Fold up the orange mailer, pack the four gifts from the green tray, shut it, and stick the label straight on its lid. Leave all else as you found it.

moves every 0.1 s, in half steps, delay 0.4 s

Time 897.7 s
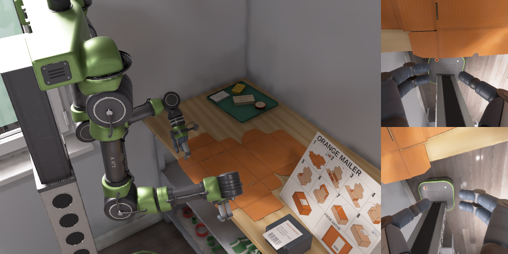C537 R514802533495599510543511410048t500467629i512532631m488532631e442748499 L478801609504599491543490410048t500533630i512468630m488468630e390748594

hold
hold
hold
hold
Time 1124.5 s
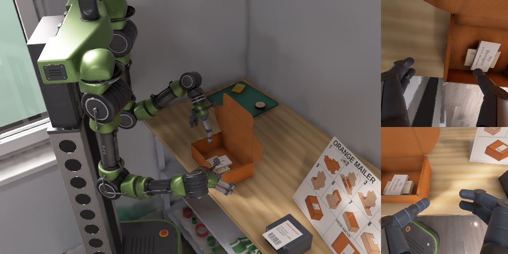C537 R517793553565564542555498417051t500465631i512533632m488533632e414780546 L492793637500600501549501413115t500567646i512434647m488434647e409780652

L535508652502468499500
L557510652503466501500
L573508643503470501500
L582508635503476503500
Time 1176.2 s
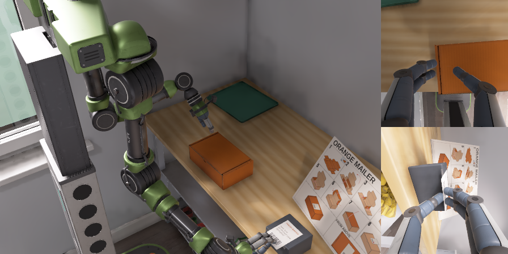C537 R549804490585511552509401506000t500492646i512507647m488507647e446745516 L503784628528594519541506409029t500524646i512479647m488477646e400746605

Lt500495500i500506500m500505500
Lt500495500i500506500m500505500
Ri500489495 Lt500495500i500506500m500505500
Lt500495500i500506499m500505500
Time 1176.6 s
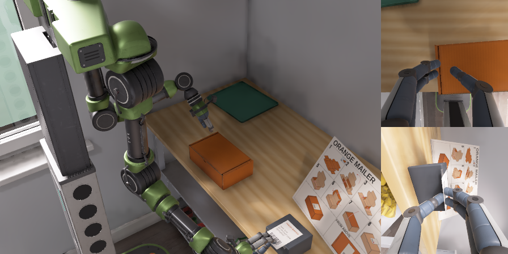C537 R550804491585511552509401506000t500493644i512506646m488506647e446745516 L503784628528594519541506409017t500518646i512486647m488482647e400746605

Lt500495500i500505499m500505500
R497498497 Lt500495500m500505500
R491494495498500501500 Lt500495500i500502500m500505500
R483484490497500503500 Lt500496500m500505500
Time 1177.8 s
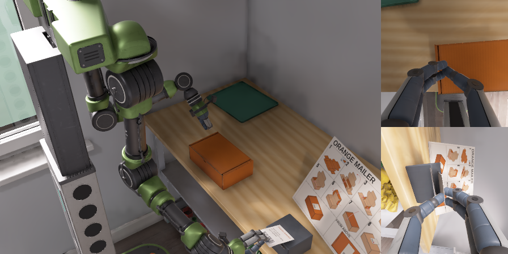C537 R541791485585516551513401509000t500493645i512506646m488505647e442744522 L503784628528594519541506409000t500503644i512497646m488496645e400746605

R572454605486498525500
R582462618486498523500
R573470624487498520500
R558476628490500517500
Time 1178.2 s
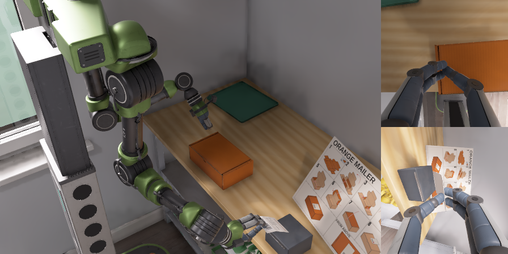C537 R543776491582531549527405516000t500493645i512506646m488505647e437743523 L503784628528594519541506409000t500504645i512496646m488495646e400746605

R533484629492500512500
R507492629495498509500
R477500630499498503500
R451506630503496497500t500512494m500488494
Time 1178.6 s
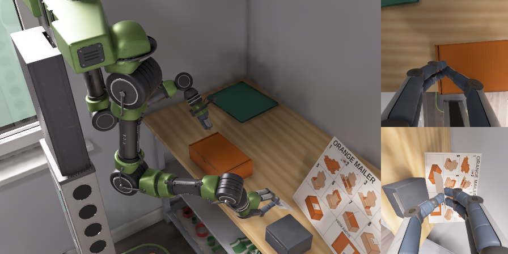C537 R556771511576545546539411524000t500493645i512506646m488505647e438744513 L503784628528594519541506409000t500504645i512496646m488495646e400746605

R429514630506496493500
R416518629507496491500
R408520630507496491500
R406520631507496491500
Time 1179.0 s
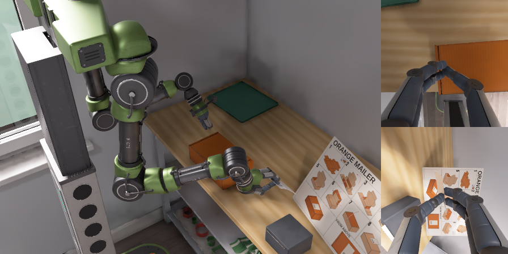C537 R554771533575549545541413526000t500493645i512506646m488505647e435744507 L503784628528594519541506409000t500504645i512496646m488495646e400746605

R405522629509496490500
R405522629508496488500
R405524629508496488500
R406522631509496490500
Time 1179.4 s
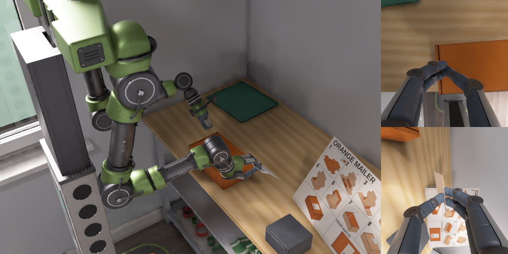C537 R540774556577543547537410524000t500493645i512506646m488505647e427741495 L503784628528594519541506409000t500504645i512496646m488495646e400746605

R407522632509496490500
R409522627507496491500
R424520606
R444516576500498500500
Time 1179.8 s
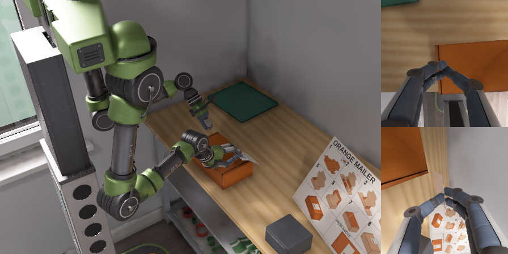C537 R525778578579536550530407520000t500493644i512506646m488505647e436741483 L503784628528594519541506409000t500504645i512496646m488495646e400746605

R468510543499498503500
hold
hold
R497500499
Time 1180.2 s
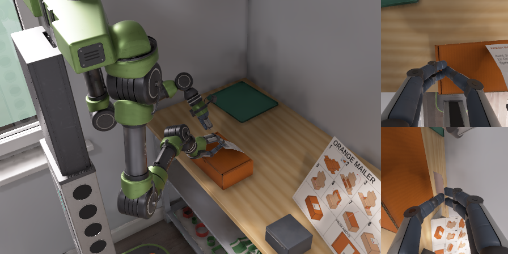C537 R512781596580532551526405518000t500493644i512506646m488505647e448744488 L503784628528594519541506409000t500504645i512496646m488495646e400746605

hold
hold
hold
R497514499495500509500
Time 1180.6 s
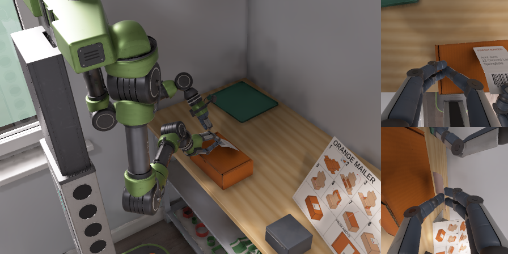C537 R510782599579533552527405518000t500493644i512506646m488505647e449744490 L503784628528594519541506409000t500504645i512496646m488495646e400746605

R495528498490500517500
R494540496486500523500
R491546495483500526500
R488544492479500532500
R488536492477500535500
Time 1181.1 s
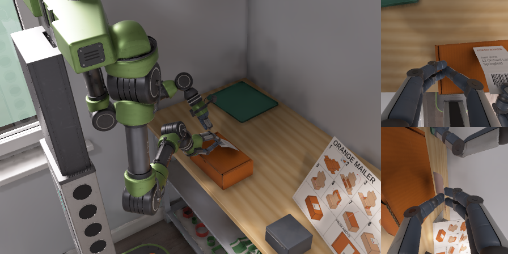C537 R510783599578535551529406520000t500493644i512506646m488505647e449744491 L503784628528594519541506409000t500504645i512496646m488495646e400746605

R489520494483500526500
hold
hold
hold
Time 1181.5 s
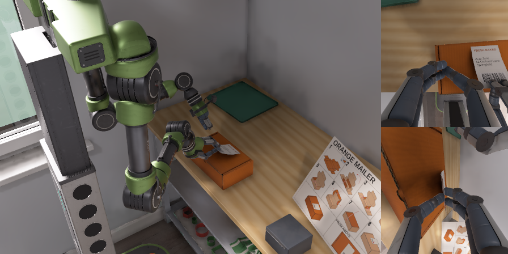C537 R509791598571553547544415529000t500493644i512506646m488505647e450745496 L503784628528594519541506409000t500504645i512496646m488495646e400746605

hold
hold
hold
R499500498
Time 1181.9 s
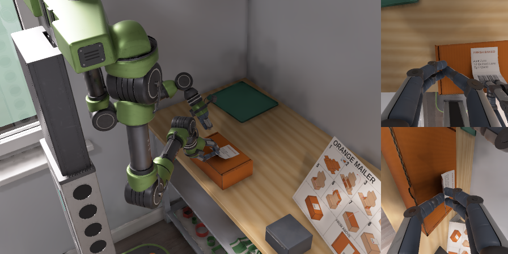C537 R508793597566562543551421534000t500493645i512506646m488505647e450745498 L503784628528594519541506409000t500504645i512496646m488495646e400746605

hold
hold
Rt500511495m500488493 L532506472495494498500
L565514448490490496500
L592518429485486495500
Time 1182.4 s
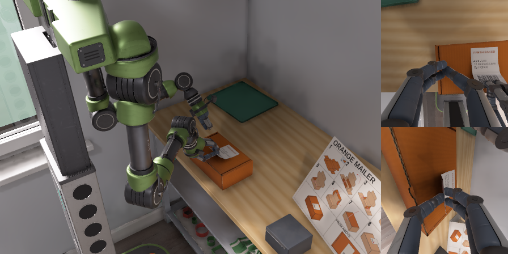C537 R508793597566562543551421534000t500493644i512506646m488505647e450745498 L503784628528594519541506409000t500504645i512496646m488495646e400746605

L599520426483486494500
L593524426484486493500
L580530431485488495500
L550542443490492496500
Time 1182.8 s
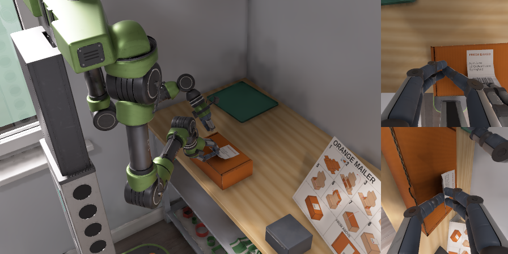C537 R508793597566562543551421534000t500493645i512506646m488505646e450745498 L510785623529594517545502411000t500504645i512496646m488495646e405746606

L524552458
L506552476
L500544489499498498500
L499536496
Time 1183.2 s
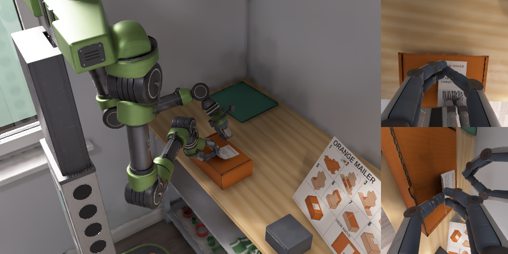C537 R508793597566562543551421534000t500493645i512506646m488505646e450745498 L525790611530595511551494415000t500504645i512496646m488495646e415745607

L497532497m500501500
L497530497
hold
Lt500494497i500506498m500503501
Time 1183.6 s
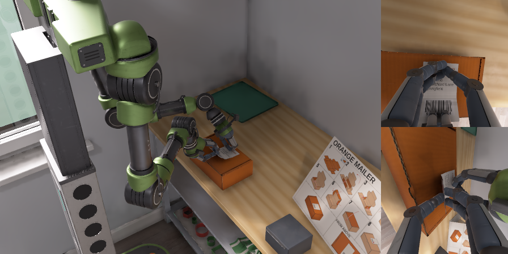C537 R508793597566562543551421534000t500493645i512506646m488505646e450745498 L527798608531595510553492415000t500504645i512496646m488496645e415745606

Lt500488494i500510495m500507499
Lt500487493i500511495m500508499
hold
R500498500t500506497i500494497m500494497
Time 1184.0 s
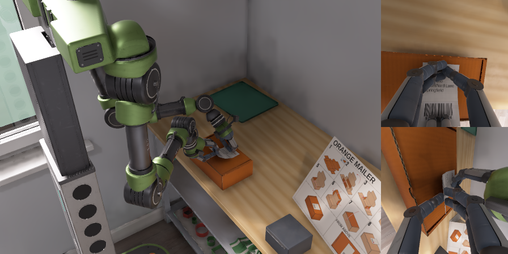C537 R508793597566561543551421534000t500493645i512506646m488505646e450745498 L527798608531594510553491416000t500504645i512496646m488497643e415745607

R503496501t500501500i500499500m500499500
R503492503t500498500i500502500m500502500
R503490503t500497500i500503500m500503500
R506492504t500496500i500504500m500504500 L495524498
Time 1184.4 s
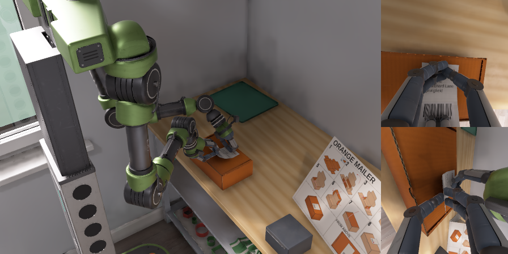C537 R508793597566561543551421534000t500493645i512506646m488505646e450745498 L527799608531594509553491416000t500503644i512498645m488499642e415745607

R506492504t500491500i500509500m500509500
Rt500487500i500511500m500511500
R503496503t500487500
Rt500490500
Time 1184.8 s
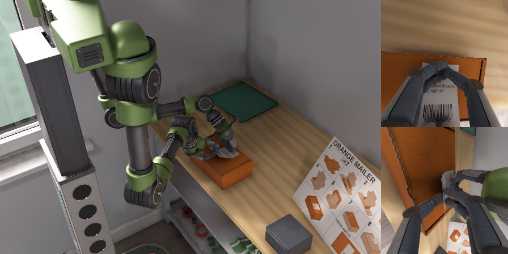C537 R508792597566561543551421534001t500490645i512508646m488508646e450745499 L527799608531594510553491416000t500503644i512498645m488499642e415745607

Rt500494500
hold
hold
Rt500501500
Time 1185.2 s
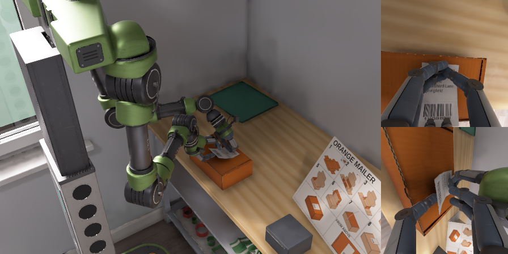C537 R509791598566562543551421534025t500477645i512518646m488518646e451745499 L527799608531594509553491416000t500503644i512498645m488499642e415745607

Rt500502500
Rt500503500
R499500498t500504501
R497502497499500503500
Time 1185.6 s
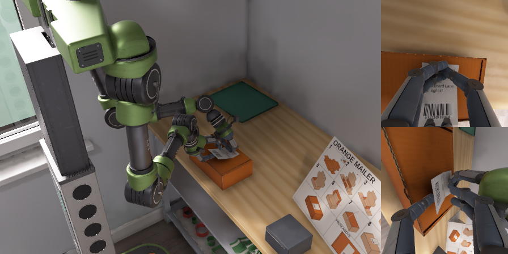C537 R509791598566561543551421534029t500474645i512519646m488519646e451745499 L527799608531594509553491416000t500503644i512498645m488499642e415745607

R493504494497500503500t500503501
R491502493497500503500t500503500
R488498492497500503500
R487496490
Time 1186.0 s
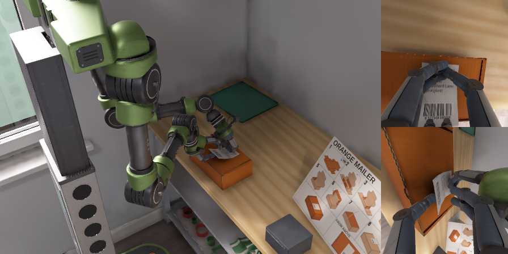C537 R508791598566562543551421534025t500477646i512519646m488519646e450745499 L527799608531594509553491416000t500503644i512498645m488499642e415745607

R485496489499500503500
R482494488498500505500
R479492485t500501498
R477490486
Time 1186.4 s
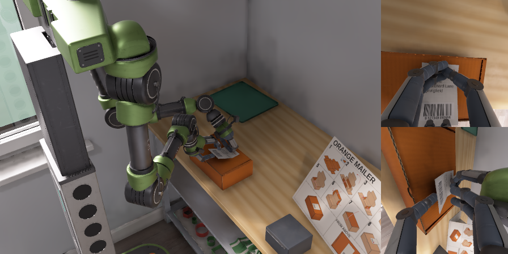C537 R508792597565563542553423535023t500479647i512519646m488519646e450745499 L527799608531595509553491416000t500503643i512498645m488499642e415745607

R474490483497500503500
R476488484
R479490485
R478490483t500500501
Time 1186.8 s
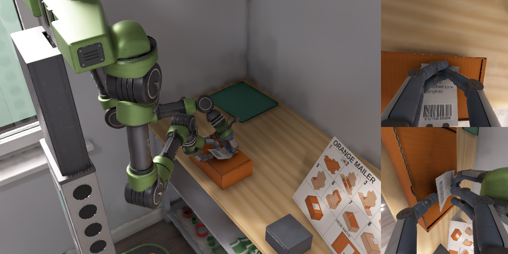C537 R505791596564565542554424536022t500480646i512519646m488519646e450745498 L527799607531595509553491416000t500502643i512498645m488500642e415745607

R479492485
hold
R494496496
hold
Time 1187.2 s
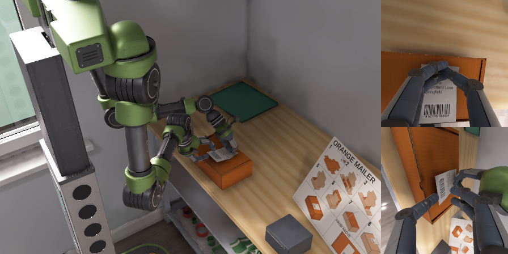C537 R501789593563566541555424536022t500480645i512519646m488519646e449745494 L527799607531594509553491416000t500502643i512498645m488500642e415745607

hold
hold
hold
hold
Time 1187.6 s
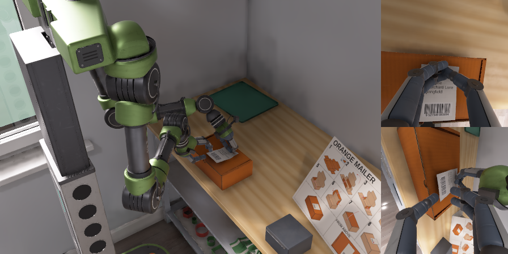C537 R499788591563566541555425536022t500480646i512519646m488519646e449744493 L527799607531594509553491416000t500503643i512498645m488500642e415745607

R503502503
hold
R503502503
hold
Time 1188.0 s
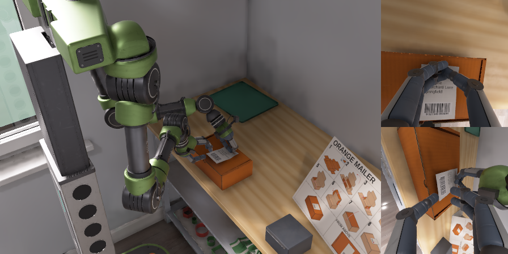C537 R499788591563566541555425536022t500480646i512519646m488519646e449744493 L527799607531594509553491416000t500503643i512498645m488500642e415745607

hold
R512496465502500495500t500493500i500506500m500507500 L496508500t500486493i500512495m500507499
R526490431505502491500t500492500i500508500m500508500 L493494499t500478486i500519489m500513494
R549482413504504490500 L487482494t500475484i500521488m500515493
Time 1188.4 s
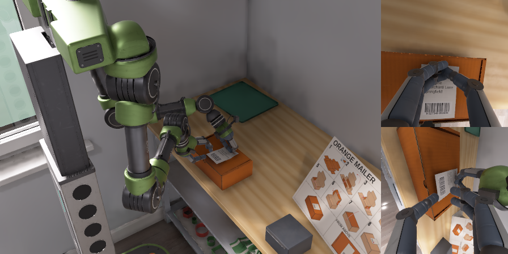C537 R499789592563566541555425536022t500480646i512519646m488519646e449745493 L527799607531594509553491416000t500503643i512498645m488500642e415745607

R569476420503506490500 L477472486t500475483m500515492
R582472430501506491500 L465478477502502499500m500516491
R589472436499508492500 L457496474
R594472439497508493500 L466514479
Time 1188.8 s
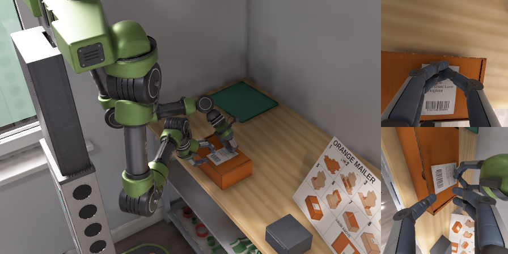C537 R504787583566563542552422535035t500474646i512525647m488525646e445743486 L527798607530595509553491416000t500502643i512500645m488500643e414745606

R596474440495508493500 L481518490
R598474439495508493500 L494520496
R600474438497510493500 L497520499t500479486i500517490m500514492
R600474438497510493500 Lt500485490i500512493m500509495
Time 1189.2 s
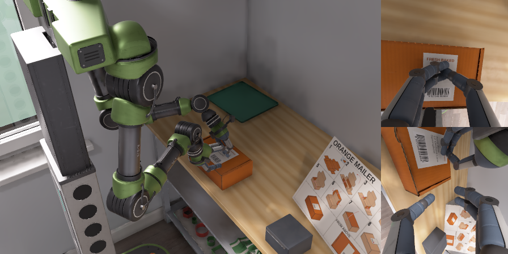C537 R518782572570560540550420533038t500472646i512527647m488527646e438742486 L521796603531595510552492415000t500501642i512500645m488500643e409746605

R593474441497508493500 Lt500491495i500507496m500504499
R565482457 L497508499t500497498i500502498m500498501
R534490478499504496500 L497506499t500503501i500497501m500493504
L497494499t500503501i500497501m500493504
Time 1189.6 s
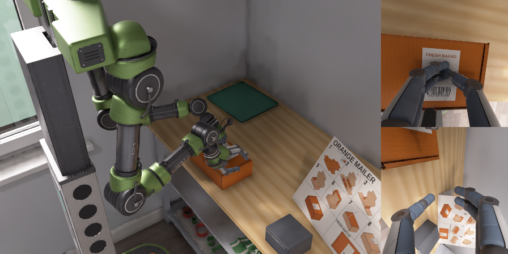C537 R536778562573558535549419532038t500472646i512527647m488527646e436743494 L520799603531595510552492415000t500501642i512500645m488501642e408746605

L492480497t500497498i500502499m500497502
L478470489500500500500t500485491i500511494m500506497
L463468478t500476484i500519489m500516491
L457486472t500476484i500520488m500517491
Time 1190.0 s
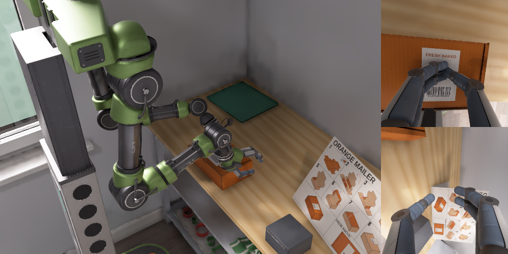C537 R544776556575557533548418532038t500472646i512527647m488527646e438744499 L520799603531595510552492415000t500504643i512498645m488500643e408746605

L457510472
L471522481t500479486
L486524491
L495522498t500484490i500514492m500512494
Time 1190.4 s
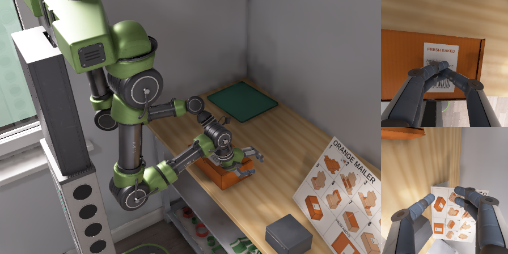C537 R544776556576557533548418531038t500472646i512527647m488527646e438744498 L516795600531595510552492415000t500500641i512500644m488500643e403746605

L497520499t500490494i500509495m500507497
L497514499t500496497i500504498m500502499
Lt500501500i500499500m500497502
Lt500504502i500497502m500493504
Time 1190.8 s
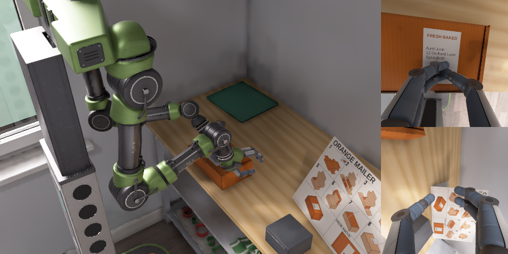C537 R544776556576557533548418531038t500472646i512527647m488527646e438744498 L512798598530595510552492415000t500500641i512500644m488500643e400746605

Lt500504502i500497502
L496508500i500497501m500493504
hold
Lt500503501m500493504
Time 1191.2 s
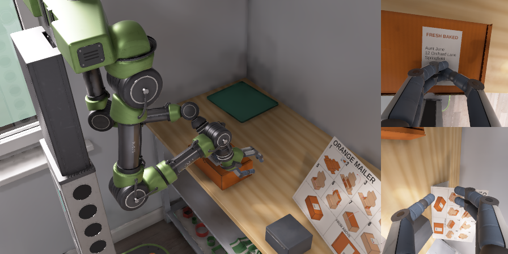C537 R544776556576557533548418531038t500472646i512527647m488527646e438744499 L513799598531595510552491415000t500503643i512498645m488500642e400746605

Lm500492504
Li500498501
R497498499 Lt500503500
R496496500
Lm500491504
hold
Lt500502501
Lt500503501
Li500501500
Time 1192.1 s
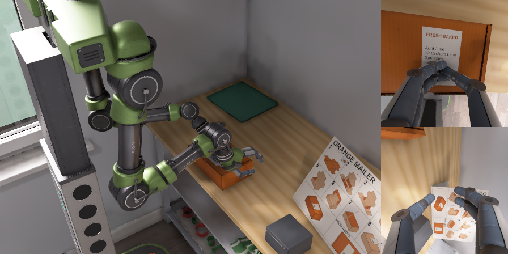C537 R544776556576556533548418531038t500472646i512527647m488527646e438744498 L513799598531595510552491415000t500506642i512496646m488500642e400746605

Lm500490505
R510492503506510493500 L494490500t500504501i500499500m500489505
R528476510515530483500 L491460504t500510501i500493500m500483505
R545464516524548473500 L489430509t500516502i500485501m500478505
R556454521530558467500 L487412516502500499500t500515502i500484501m500483502
R558452522533560463500 L479412528507504497500t500509501m500491500
R559452524533560463500 L469418545512508493500i500494500
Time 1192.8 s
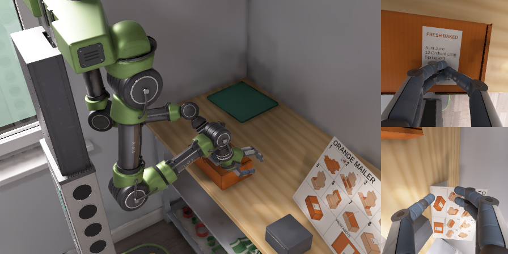C537 R546774557580553530547415526038t500472646i512527647m488527646e438744498 L512798598530595509552492415000t500511643i512495646m488492646e399746605

R560452526533560463500 L456428563518510491500t500499500m500500499
R560452526533560463500 L448436579523512488500m500501500
R560452526533562463500 L444440587525514488500
R562452525533562463500 L443442590528516489500t500499500m500502500
